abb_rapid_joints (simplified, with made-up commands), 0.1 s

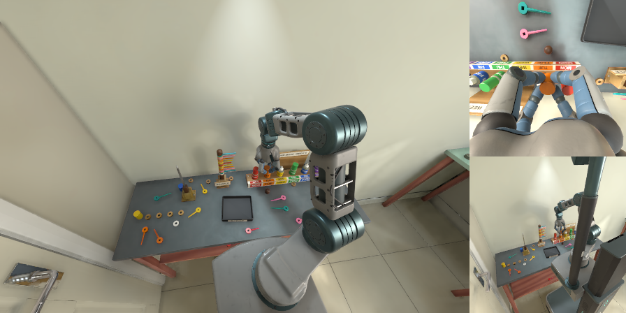R joints 67 -76 22 107 8 55 -35, 479 -129 146, -6 -9 -99, 78 61 -10, 20, tips 0 -19 156, 20 0 156, 0 20 157, -20 0 157. Torso joints 576. Base. Camera 17 145 788, 66 -16 -73, -23 -97 0
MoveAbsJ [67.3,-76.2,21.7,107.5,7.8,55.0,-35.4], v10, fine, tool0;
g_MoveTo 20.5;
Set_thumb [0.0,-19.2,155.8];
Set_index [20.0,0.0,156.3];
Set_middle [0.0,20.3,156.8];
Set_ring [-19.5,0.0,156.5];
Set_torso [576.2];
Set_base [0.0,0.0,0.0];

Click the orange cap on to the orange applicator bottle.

MoveAbsJ [66.2,-71.6,23.7,102.6,9.1,56.8,-41.4], v300, fine, tool0;
g_MoveTo 5.8;
Set_thumb [0.0,16.0,130.0];
Set_index [-29.2,0.0,110.7];
Set_middle [0.0,-31.1,108.9];
Set_ring [30.6,0.0,109.8];
